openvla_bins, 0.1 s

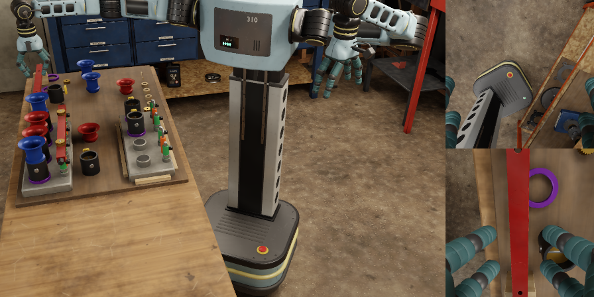R -673 -280 1778, 0 84 54, 97 -13 21, 40, tips 18 -28 131, 19 28 131, -19 28 131, -19 -28 131. L 307 -172 1323, -1 84 54, -77 34 -54, 112, tips 19 66 131, 19 -66 131, -19 -66 131, -19 66 131. Base. Camera 1702, 1 -84 -54

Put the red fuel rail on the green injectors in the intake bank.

128 133 132 128 128 128 92 128 128 128 128 128 128 128 128 128 128 128 128 128 128 128 128 128 128 255 128 128 128 128 128 128 128 128 128 128 128 128 128 128 128
